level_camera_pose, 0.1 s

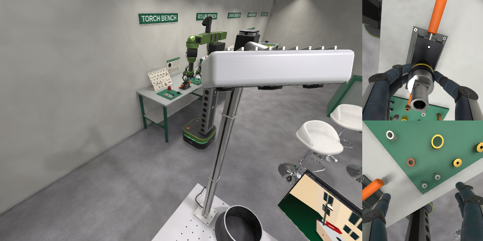R 302 980 2585, 0 100 0, 94 0 35, 126, tips 0 -75 146, 12 74 147, -12 74 147. L 82 960 2437, 2 100 -1, -87 2 49, 38, tips 0 27 144, 12 -28 146, -12 -29 147. Base. Camera 1866, 1 59 81, 100 -1 0
R575745896500600500594500535126t500500500i500500500m500500500 L520740859502600499413502549038t500500500i500500500m500500500 B500500500

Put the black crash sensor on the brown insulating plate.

R576745896500600500594500535126 L520745859502600499413502549023t500471488i500526491m500527491
